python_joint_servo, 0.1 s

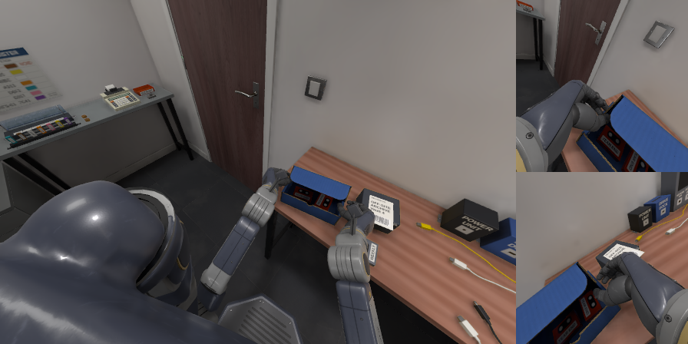R joints -5 1 -29 113 -41 -61 112, 506 -50 109, 69 51 -51, 60 -80 1, 17, tips 15 31 125, 21 63 126, 5 63 126, -13 63 122, -28 65 109. L joints 47 -9 -55 118 -26 -47 89, 518 160 111, 74 -45 -49, -52 -85 -1, 4, tips 16 -35 125, 22 -55 126, 4 -53 125, -12 -51 121, -28 -49 109. Torso joints 590. Base. Camera 100 41 601, 58 35 -74, 52 -86 0
right.servo_j([-0.089, 0.018, -0.513, 1.974, -0.718, -1.062, 1.947])
right.gripper.move(0.017)
right.move_thumb(0.015, 0.031, 0.125)
right.move_index(0.021, 0.063, 0.126)
right.move_middle(0.005, 0.063, 0.126)
right.move_ring(-0.013, 0.063, 0.122)
right.move_little(-0.028, 0.065, 0.109)
left.servo_j([0.826, -0.157, -0.963, 2.059, -0.447, -0.828, 1.546])
left.gripper.move(0.004)
left.move_thumb(0.016, -0.035, 0.125)
left.move_index(0.022, -0.055, 0.126)
left.move_middle(0.004, -0.053, 0.125)
left.move_ring(-0.012, -0.051, 0.121)
left.move_little(-0.028, -0.049, 0.109)
torso.move(0.590)
base.move(0.000, 0.000, 0.000)

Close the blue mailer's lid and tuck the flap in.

right.servo_j([-0.056, -0.034, -0.479, 2.071, -0.620, -1.049, 1.731])
right.move_middle(0.004, 0.063, 0.126)
right.move_little(-0.028, 0.066, 0.109)
left.servo_j([0.825, -0.151, -0.961, 2.049, -0.433, -0.832, 1.534])
left.gripper.move(0.000)
left.move_thumb(0.014, -0.042, 0.124)
left.move_index(0.021, -0.052, 0.125)
